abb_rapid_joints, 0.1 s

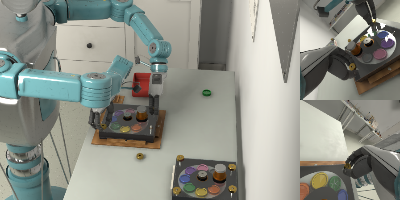R joints 98 8 -106 97 111 -102 -140, 350 -72 59, -1 1 -100, -67 -75 0, 16, tips 16 32 124, 24 62 125, 6 63 124. L joints 95 29 -101 84 112 -47 -43, 522 52 60, 0 1 -100, -6 100 1, 25, tips 15 -27 124, 23 -69 125, 6 -67 124. Torso joints 269. Base. Camera 690 -1465 1150, -10 82 -57, 99 12 -1
T_ROB_R: MoveAbsJ [97.6,7.6,-105.7,96.6,110.9,-102.2,-139.6], vmax, fine, tool0;
T_ROB_R: g_MoveTo 15.9;
T_ROB_R: Set_thumb [16.2,31.6,123.8];
T_ROB_R: Set_index [24.1,62.3,124.8];
T_ROB_R: Set_middle [6.3,62.6,124.3];
T_ROB_L: MoveAbsJ [94.9,29.1,-101.0,84.0,112.1,-46.8,-43.0], vmax, fine, tool0;
T_ROB_L: g_MoveTo 25.3;
T_ROB_L: Set_thumb [14.9,-27.5,123.6];
T_ROB_L: Set_index [23.4,-68.6,124.8];
T_ROB_L: Set_middle [6.0,-67.0,124.4];
Set_torso [269.1];
Set_base [0.0,0.0,0.0];

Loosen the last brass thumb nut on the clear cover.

T_ROB_R: MoveAbsJ [97.8,6.6,-106.0,97.5,109.3,-103.9,-142.4], vmax, fine, tool0;
T_ROB_R: g_MoveTo 14.3;
T_ROB_R: Set_thumb [16.1,31.4,123.8];
T_ROB_L: MoveAbsJ [93.4,28.0,-98.9,81.2,114.8,-50.7,-50.6], vmax, fine, tool0;
T_ROB_L: g_MoveTo 20.3;
T_ROB_L: Set_thumb [14.7,-29.1,124.4];
T_ROB_L: Set_index [23.4,-65.6,125.8];
T_ROB_L: Set_middle [6.1,-64.0,124.9];
Set_base [-0.1,-0.1,0.0];
